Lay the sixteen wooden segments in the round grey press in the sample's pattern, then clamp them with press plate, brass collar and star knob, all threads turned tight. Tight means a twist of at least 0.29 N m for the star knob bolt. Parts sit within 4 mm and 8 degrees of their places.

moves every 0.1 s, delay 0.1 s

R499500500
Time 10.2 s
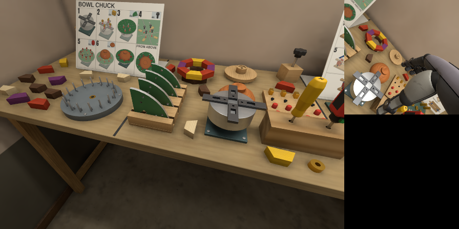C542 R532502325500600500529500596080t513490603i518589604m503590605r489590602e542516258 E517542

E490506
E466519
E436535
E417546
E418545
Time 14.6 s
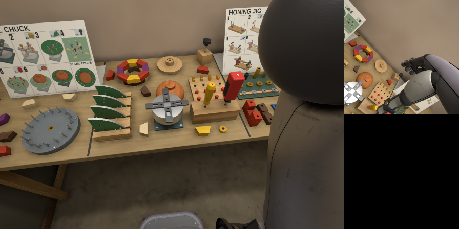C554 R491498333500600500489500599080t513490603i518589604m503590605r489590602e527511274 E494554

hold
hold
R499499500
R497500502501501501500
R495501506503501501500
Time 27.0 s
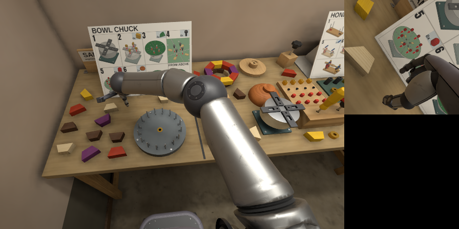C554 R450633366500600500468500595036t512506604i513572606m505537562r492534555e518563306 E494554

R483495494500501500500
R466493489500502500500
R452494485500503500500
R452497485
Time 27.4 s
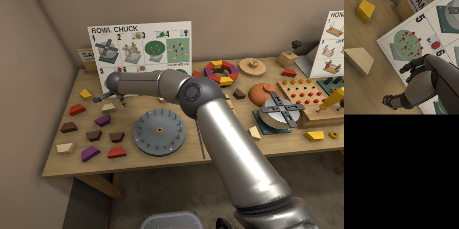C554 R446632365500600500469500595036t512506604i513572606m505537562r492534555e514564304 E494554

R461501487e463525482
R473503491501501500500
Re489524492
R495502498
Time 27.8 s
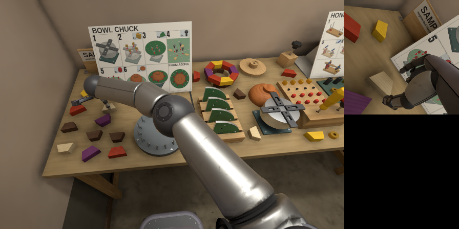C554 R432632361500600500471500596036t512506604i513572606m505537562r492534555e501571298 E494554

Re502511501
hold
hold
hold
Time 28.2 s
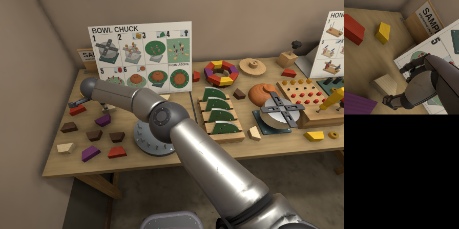C554 R431633360500600500471500596036t512506604i513572606m505537562r492534555e500575297 E494554

hold
R498506498t500505501i500497500e500512498
R498512499500501501500t500506501i500496500e499525496
R500513499t500505500i500496500e500525497
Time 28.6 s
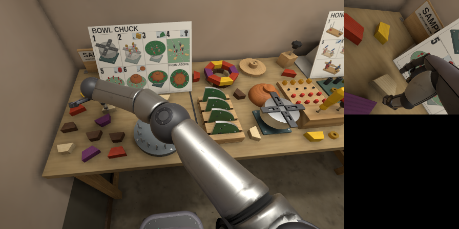C554 R430633360500600500471500596035t512507604i513572606m505537562r492534555e500576297 E494554

Rt500503500i500496500e500516498
Rt500503500i500495500
Rt500503500i500495500
Rt500504500i500495500
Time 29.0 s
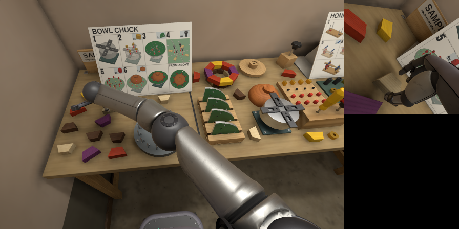C554 R430637360499600500472500596026t512512605i513566606m505537562r492534555e500583296 E494554

Rt500504500i500494500
Rt500504500i500494500
Rt500505500i500494500
Rt500505500i500494500
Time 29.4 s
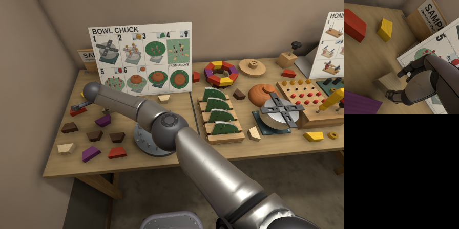C554 R430637360500600500472500596019t513517605i513560606m505537562r492534555e500583296 E494554

Rt500505500i500494500
R500500500t500505500i500494500
Rt500505500i500494500
Rt500505500i501493500
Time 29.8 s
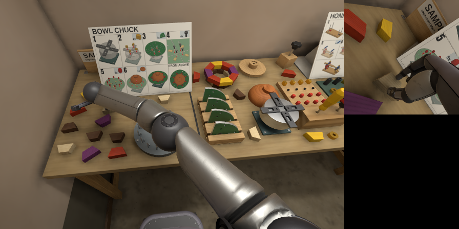C554 R430637360499600500472500596010t513522605i513553606m505537562r492534555e500583296 E494554

Rt500506500i501493500
Rt500506499i501493499
Rt500506500
R500499499t500497500i499505500
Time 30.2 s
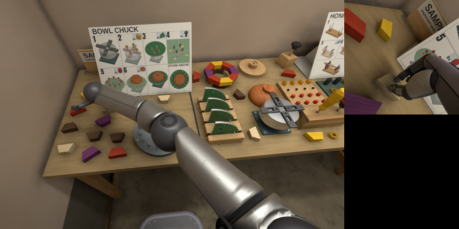C554 R430638360499600500472500596000t513529605i514545606m505537562r492534555e500583296 E494554

R500498499t500487500i499518500
R500497499t500478500i499526500
R500497499t500479500i499523500
R500495499
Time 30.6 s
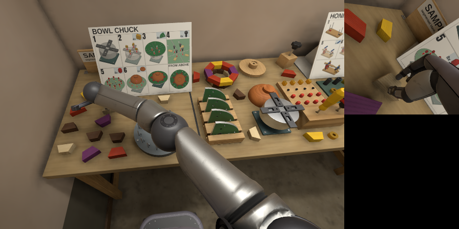C554 R430637360499600500472500596015t513520605i513558606m505537562r492534555e500583296 E494554

R500491499
R501485499
R501479500
R501478500
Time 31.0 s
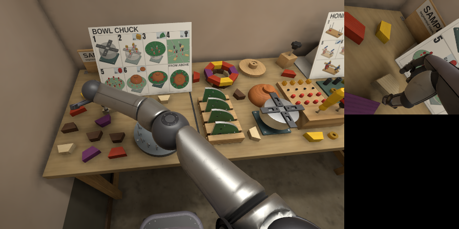C554 R430635360499600500472500596036t513506605i512572606m505537562r492534555e501582297 E494554

R500484499
hold
hold
hold
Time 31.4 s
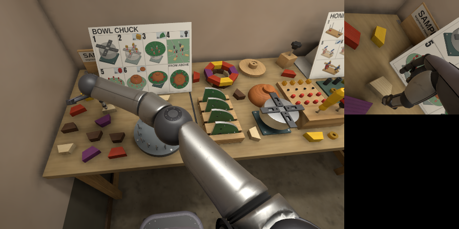C554 R430629360499600500472500596036t513506605i512572606m505537562r492534555e502579298 E494554

R500508500500499499500
R500515501
R500515500
R500508500
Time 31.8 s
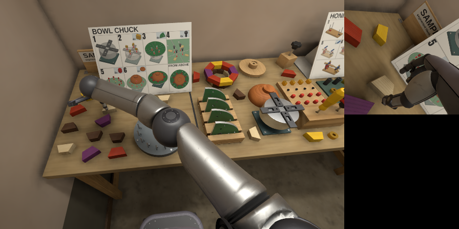C554 R430632360500600500472500596036t513506605i512572606m505537562r492534555e501580298 E494554

hold
hold
hold
R500506499t500503500i500498500
R501510499t500504500i500497500
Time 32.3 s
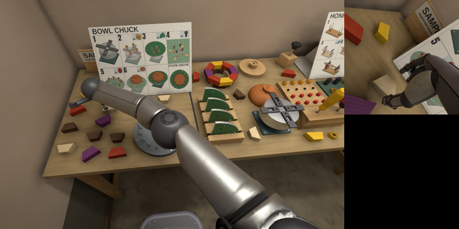C554 R430634361500600500472500596036t513506605i512572606m505537562r492534555e500581297 E494554

R501509498
Rt500503500i500497500
R500500499t500503500i500496500
Rt500503500
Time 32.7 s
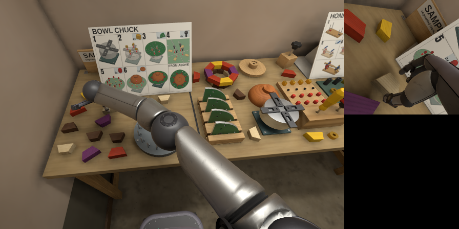C554 R431637360500600500471500596031t513509605i512569606m505537562r492534555e500582297 E494554

Rt499503500i500495500
Rt499504500i500494500
Rt500504500i500494500
Rt500504500i500493500
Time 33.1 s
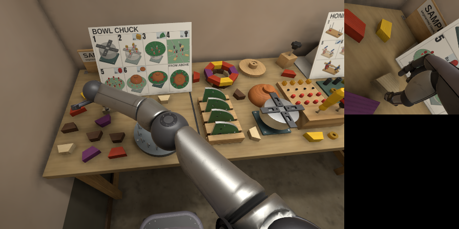C554 R431637360500600500472500596024t512513605i512563606m505537562r492534555e500582296 E494554

Rt500505500i500493500
Rt500505500i500493500
Rt500505500i501493500
Rt500506500i501493500
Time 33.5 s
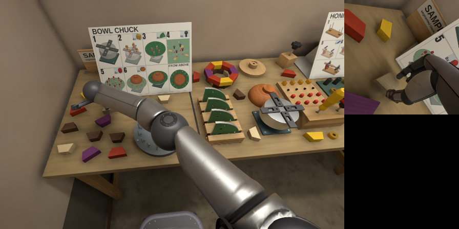C554 R431637360500600500472500596015t512518605i513555606m505537562r492534555e500582296 E494554

Rt500506500i501493500
Rt500506500i501493500
Rt500506500i501493499
Rt500506500
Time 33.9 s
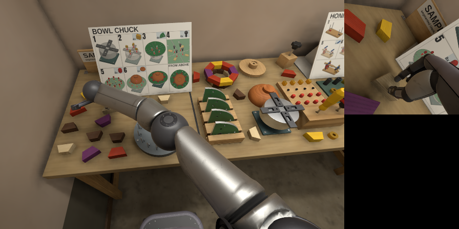C554 R431637360500600500472500596004t513525605i514547606m505537562r492534555e500582296 E494554

R500498499t500495499i499510499
R500495499t500485500i498522500
R500492499t500478500i498528500
R500491499t500483500i499520500
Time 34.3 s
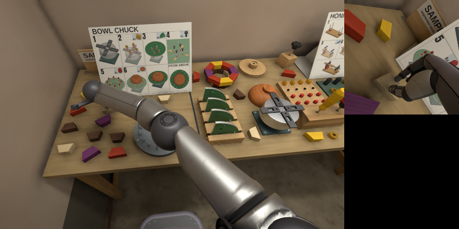C554 R431636360500600500471500596009t513523605i513552605m505537562r492534555e500582297 E494554

R500492499
hold
hold
hold
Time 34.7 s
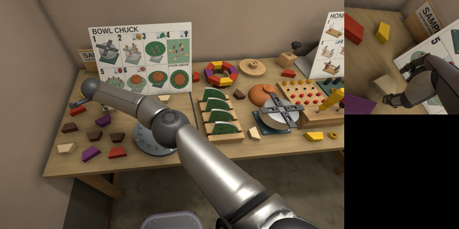C554 R430634360500600500472500596035t513507605i512572606m505537562r492534555e501580297 E494554

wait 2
R504499501500501500500 B500501502
R509499502500502500500 B500502506
R515499505500503500500 B500503510
R520499506500503500500e524502514 B501505513
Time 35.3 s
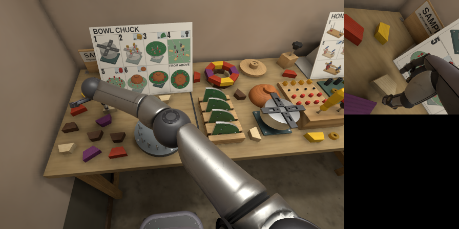C554 R432634361500600500472500596036t513506605i512572605m505537562r492534555e502580298 E494554

R527500508500504500500e529503516 B501506516
R531500509499504500500 B501507519
R534499510499505500500 B501507521
R537499509500505500500 B501508522
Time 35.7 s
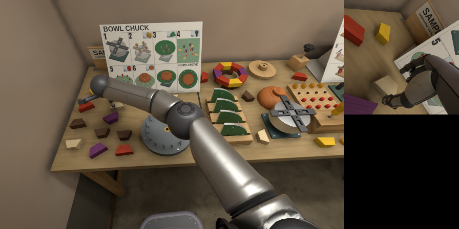C555 R440633363500600500477500597036t513506605i512572605m505537562r492534555e511580303 E494554

R538499509500506500500 B501508523
R537499509500505500500e533500510 B501508522
R535499508500505500500 B501508521
R532500506500504500500 B500507518
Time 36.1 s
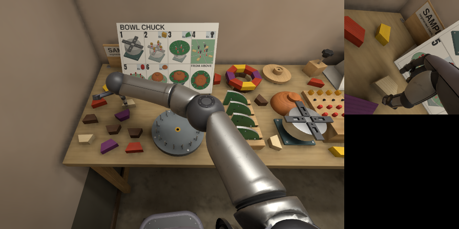C554 R452632367500600500483500599036t513506605i512572605m505537562r492534555e523579307 E494554

R528499504500504500500 B500506516
R523499503500503500500 B500504512
R516499502 B501503508
R509500501500501499500 B500501504
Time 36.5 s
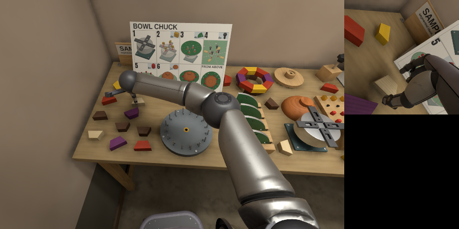C554 R462633369500600500487500599036t513506605i512572605m505537562r492534555e532578309 E494554

hold
hold
hold
hold
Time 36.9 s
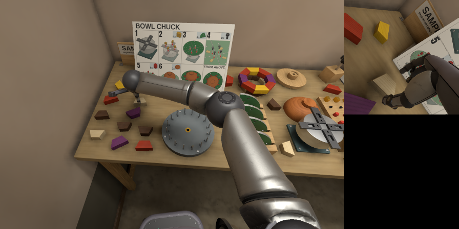C554 R464633370501600500488500599036t513506605i512572605m505537562r492534555e533578309 E494554

R498508499t500501500i500499500
R498516499t500505500i500496500
R498521499
R499520500i500496500
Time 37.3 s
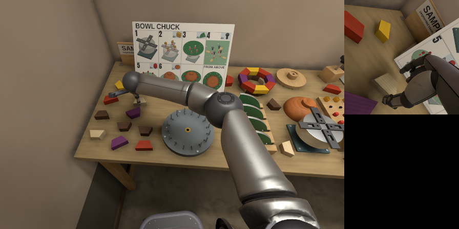C554 R464635370501600500488500599034t513507605i512571605m505537562r492534555e532579309 E494554

R499514500t500504500i500495500
R500508499i500495500
R500503499500501501500t500504500i500495500
Rt500504500i500494500
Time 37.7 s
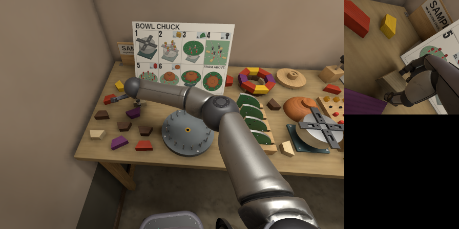C554 R464641370501600500488500599026t513512605i512565606m505537562r492534555e531582309 E494554

Rt500504500i500494500
Rt500504500i500494500
Rt500505500i500494500
R499498499t500501499i500497499
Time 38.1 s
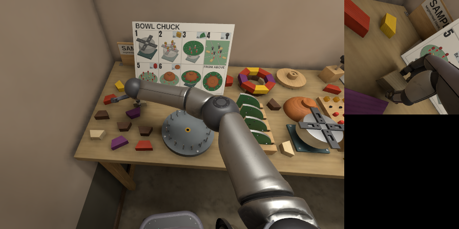C554 R464641370500600500489500599019t513516605i512559606m505537562r492534555e531582309 E494554

R499492499t500507499i501492498m500500499r500500499
R501483498500499500500t501514497i502486496m500500497r500500497
R509472492500495500500t501519496i502483495e523487503
R520465485500490500500m500500497e539485504
